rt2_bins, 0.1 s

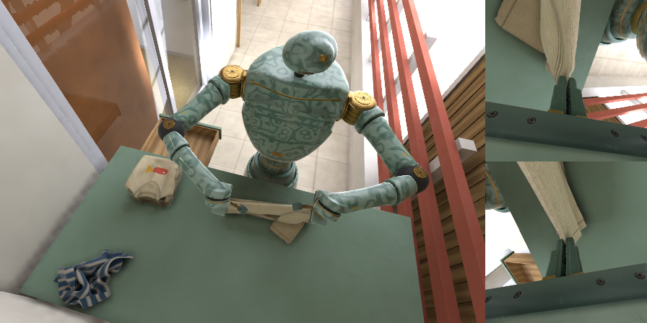R 458 -157 898, -36 0 -93, 93 0 -36, 3. L 420 174 947, -38 0 -93, -93 1 38, 3. Base. Camera 886 -24 1811, -57 -10 -82, -25 97 5

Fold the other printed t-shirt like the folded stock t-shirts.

0 132 128 123 127 129 128 252 134 128 122 128 130 128 253 128 128 128
